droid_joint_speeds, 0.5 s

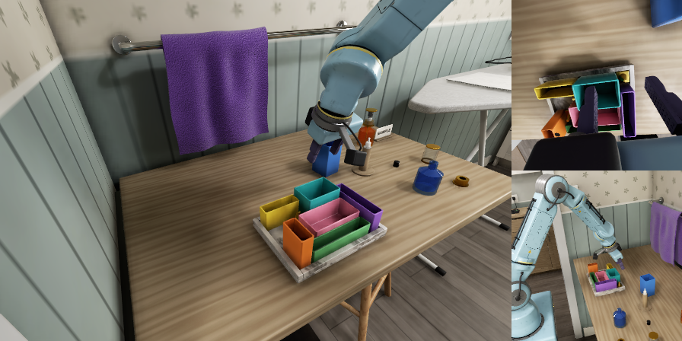R joints -21 30 3 113 -30 24 36, 546 190 134, 33 2 -94, 4 -100 -1, 55. Torso joints 466. Base. Camera 193 512 385, 76 -39 -52, -48 -88 -4

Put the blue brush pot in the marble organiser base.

[0.61, 0.20, 0.27, -0.33, -0.03, 0.09, -0.54, 0.08, 0.000, 0.000, 0.000, 0.000]
